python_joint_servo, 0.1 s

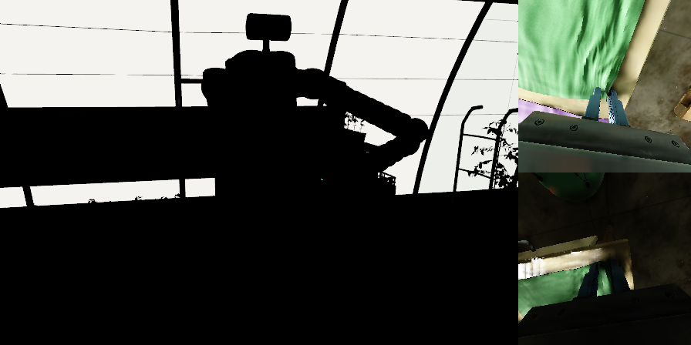R joints 82 7 -113 106 74 -72 104, 536 177 813, 0 -5 -100, 0 100 -5, 23. L joints 62 42 -81 98 69 -80 56, 764 176 813, 0 -6 -100, 0 100 -6, 15. Torso joints 754. Base. Camera 1861 -435 1282, -95 22 -23, 22 98 1
right.servo_j([1.425, 0.125, -1.977, 1.858, 1.300, -1.260, 1.810])
right.gripper.move(0.023)
left.servo_j([1.074, 0.725, -1.414, 1.708, 1.203, -1.398, 0.972])
left.gripper.move(0.015)
torso.move(0.754)
base.move(0.000, 0.000, 0.000)

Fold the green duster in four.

right.servo_j([1.428, 0.122, -1.983, 1.855, 1.310, -1.278, 1.813])
right.gripper.move(0.014)
left.servo_j([1.068, 0.724, -1.407, 1.705, 1.211, -1.385, 0.969])
left.gripper.move(0.012)
